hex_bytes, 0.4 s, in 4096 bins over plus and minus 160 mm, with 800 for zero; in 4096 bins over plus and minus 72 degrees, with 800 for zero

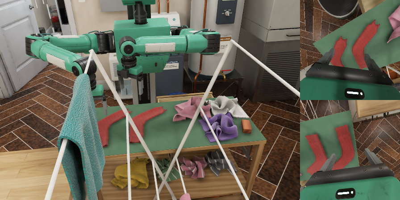R -262 570 835, -1 100 0, -100 -1 -8, 95. L -108 544 985, 0 100 1, 85 1 -53, 98. Base. Camera 1531, -2 53 85, 100 4 0

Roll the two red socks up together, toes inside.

82A7E180480080080022E7E17DE80A7FD7F881D23F800800800
